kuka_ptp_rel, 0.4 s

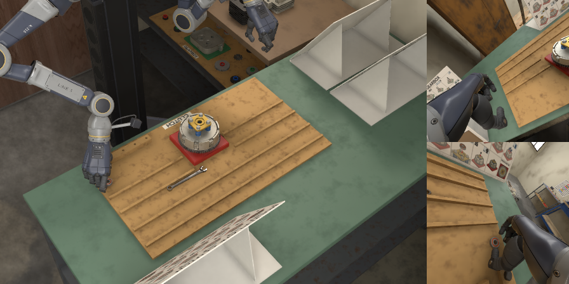R joints 70 70 -135 102 10 -65 115, 409 -343 15, 2 -2 -100, 76 -65 3, 22, tips 17 21 107, 17 72 108, 6 44 74, -10 40 66, -21 39 60. L joints -5 3 26 136 12 -103 -15, 362 258 202, 0 0 -100, -100 0 0, 24, tips 16 -20 106, 16 -74 108, 6 -44 74, -10 -40 66, -22 -39 59. Torso joints 633. Base. Camera 1306 -699 1303, -49 42 -76, 61 79 3

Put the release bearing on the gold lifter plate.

R: PTP_REL {A1 -0.10, A2 -0.85, A3 -0.39, A4 -0.96, A5 -0.74, A6 0.34, A7 0.31}
R: GRIP(20.2)
R: SET_thumb({thumb_x 0.0, thumb_y 2.6, thumb_z 0.0})
R: SET_index({index_x 0.0, index_y -2.5, index_z 0.0})
L: GRIP(24.4)
